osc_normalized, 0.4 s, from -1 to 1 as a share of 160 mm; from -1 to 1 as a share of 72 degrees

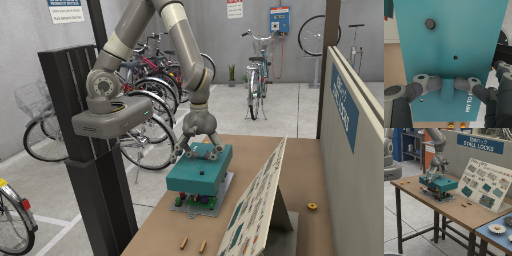R 463 -8 133, -4 -1 -100, -99 -14 4, 17, tips 0 -21 157, 30 98 176, 0 19 159, -30 98 176. Base. Camera 874 -759 599, -47 80 -38, 88 47 -10

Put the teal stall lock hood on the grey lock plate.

[-0.001, -0.004, -0.190, 0.002, -0.001, -0.003, 0.96, 0.000, 0.000, 0.000, 0.000, 0.000, 0.000, 0.000, 0.000, 0.000, 0.000, 0.000, 0.000, 0.000, 0.000, 0.000]
